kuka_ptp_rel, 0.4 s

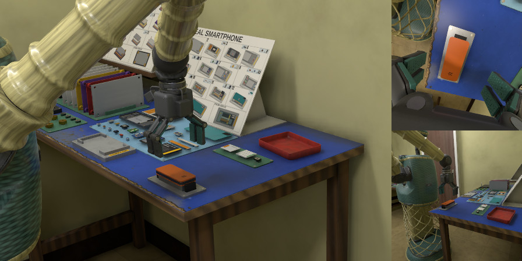R joints 136 25 50 128 117 55 -25, 527 -22 96, 0 0 -100, 97 26 0, 112. Torso joints 511. Base. Camera 61 -1441 645, 32 89 -32, 93 -36 -6

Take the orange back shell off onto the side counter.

PTP_REL {A1 -1.19, A2 -0.98, A3 -1.18, A4 1.36, A5 -2.60, A6 -2.28, A7 2.10}
GRIP(74.0)
